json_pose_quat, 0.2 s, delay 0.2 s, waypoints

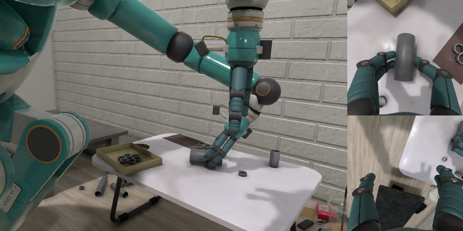R 557 106 459, 0 0 -100, 0 100 0, 126, tips 0 -75 146, 12 74 147, -12 74 147. L 484 350 287, -57 -5 -82, -9 100 0, 36, tips 0 27 145, 12 -27 146, -12 -27 146. Camera 572 -382 560, -26 94 -21, 96 27 3
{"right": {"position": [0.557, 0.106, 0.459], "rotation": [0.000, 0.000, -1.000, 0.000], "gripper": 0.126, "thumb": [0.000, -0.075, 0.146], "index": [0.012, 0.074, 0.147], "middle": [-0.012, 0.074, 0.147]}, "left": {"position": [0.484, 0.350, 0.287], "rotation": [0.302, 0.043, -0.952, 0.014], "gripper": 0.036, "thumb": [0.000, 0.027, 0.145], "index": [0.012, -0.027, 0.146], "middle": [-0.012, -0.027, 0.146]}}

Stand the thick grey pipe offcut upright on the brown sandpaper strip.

{"left": {"position": [0.484, 0.349, 0.307], "rotation": [0.305, 0.039, -0.952, 0.009], "gripper": 0.023, "thumb": [0.000, 0.015, 0.142], "index": [0.012, -0.017, 0.144], "middle": [-0.012, -0.017, 0.144]}}
